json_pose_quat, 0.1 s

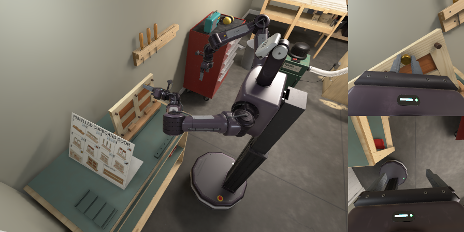R 430 -277 232, 0 0 -100, 0 -100 0, 110. L 670 124 290, 100 0 1, 1 -80 -60, 27. Base. Camera 113 819 1050, 29 -58 -76, -87 -50 5
{"right": {"position": [0.430, -0.277, 0.232], "rotation": [0.000, -1.000, 0.000, 0.001], "gripper": 0.110}, "left": {"position": [0.670, 0.124, 0.290], "rotation": [0.226, -0.668, 0.222, -0.673], "gripper": 0.027}, "base": [0.000, 0.000, 0.000]}

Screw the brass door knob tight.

{"left": {"position": [0.670, 0.124, 0.291], "rotation": [0.375, -0.599, 0.366, -0.605], "gripper": 0.021}}
